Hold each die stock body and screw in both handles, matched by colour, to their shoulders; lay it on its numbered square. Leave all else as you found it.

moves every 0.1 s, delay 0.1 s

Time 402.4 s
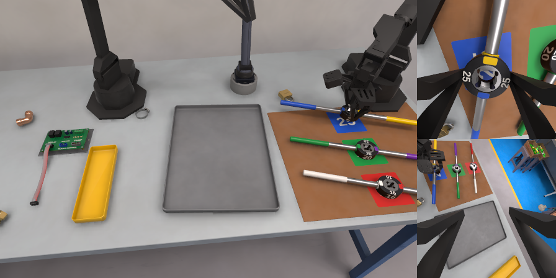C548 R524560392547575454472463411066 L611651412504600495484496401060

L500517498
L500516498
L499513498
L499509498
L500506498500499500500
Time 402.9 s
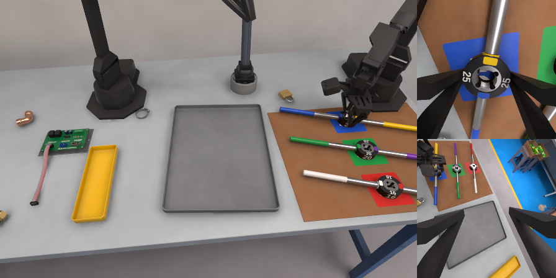C548 R524560392547575454472463411066 L612657412503600495484496401060

L500505498
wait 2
L497498496499500502500
L494493495498500503510
L493492494
L493492494497500503500
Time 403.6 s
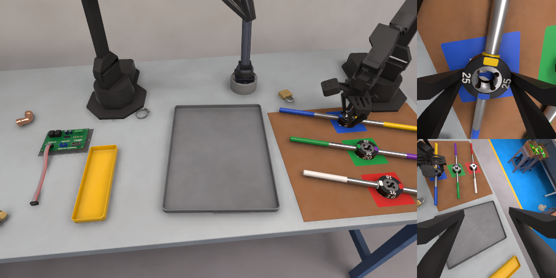C548 R524560392547575454472463411066 L612658412503600495484496401060

L493492495
L494492495
L494490495
L494488495
L493483494
L492477493
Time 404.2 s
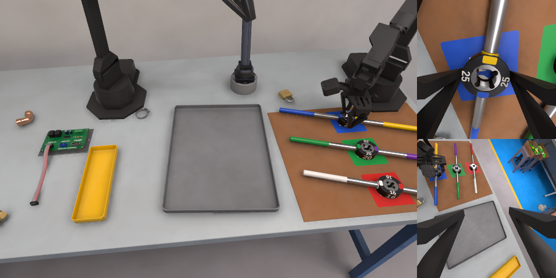C548 R524560392547575454472463411066 L611657412503600495484495401066

L490469492
L489462491
L489453491
L490446492
L494443496
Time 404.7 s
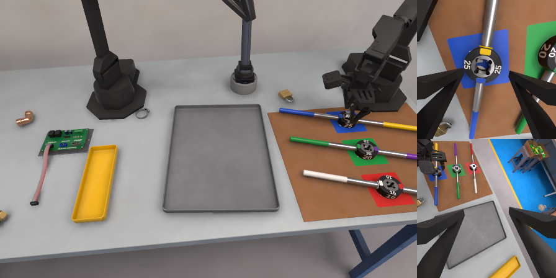C548 R524560392547575454472463411066 L610648410503600495484495401066

L498443499
L501447502
L503452505
L503461505
L502470504
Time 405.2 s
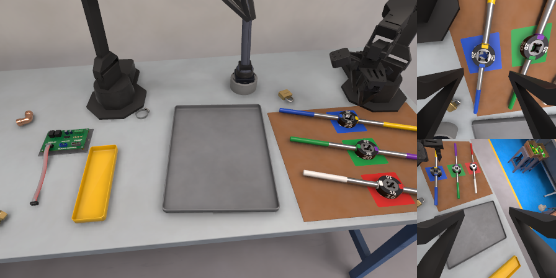C548 R524560392547575454472463411066 L610631411503600495485495401066

L500479501498501503500
hold
hold
hold
hold
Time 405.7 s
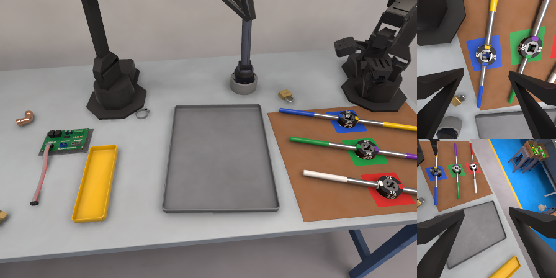C548 R524560392548575454472463411066 L612625412503600495484495401066

hold
hold
hold
hold
hold
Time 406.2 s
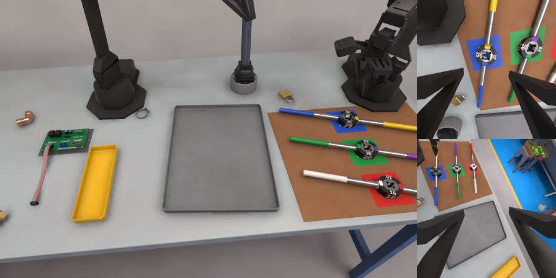C548 R523560392548575454472463411066 L612625412503600495484495401066

hold
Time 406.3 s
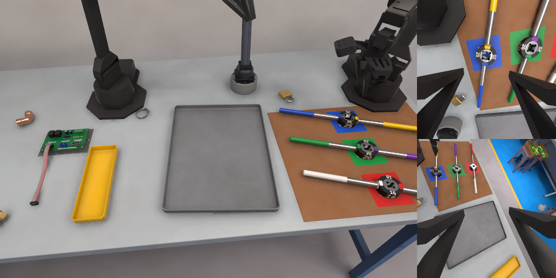C548 R523560392548575454472463411066 L612625412503600495484495401066

hold
hold
hold
hold
hold
hold
hold
hold
hold
hold
hold
hold
hold
hold
hold
hold
hold
hold
hold
hold
hold
hold
hold
hold
hold
hold
hold
L498493499
hold
hold
hold
hold
hold
hold
hold
L498493499
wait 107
done
